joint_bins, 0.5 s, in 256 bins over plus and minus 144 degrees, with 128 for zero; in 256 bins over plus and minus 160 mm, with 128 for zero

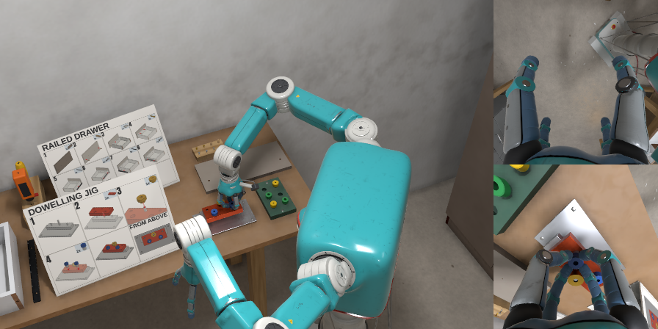R joints 87 45 -87 103 91 -75 31, 437 -133 72, 0 0 -100, 71 70 0, 18, tips 0 -16 122, 16 0 123, 0 16 123, -16 0 123. L joints 148 99 -117 120 -56 99 -46, 310 372 347, 0 0 -100, 0 -100 0, 126, tips 0 73 123, 73 0 123, 0 -73 123, -73 0 123. Torso joints 430. Base. Camera -104 1069 1560, 26 -66 -70, -94 -32 -5

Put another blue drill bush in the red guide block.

127 127 128 128 127 129 128 7 128 128 128 128 128 128 128 128 128 128 128 128 128 128 128 128 128 128 128 255 128 128 128 128 128 128 128 128 128 128 128 128 128 128 128 128
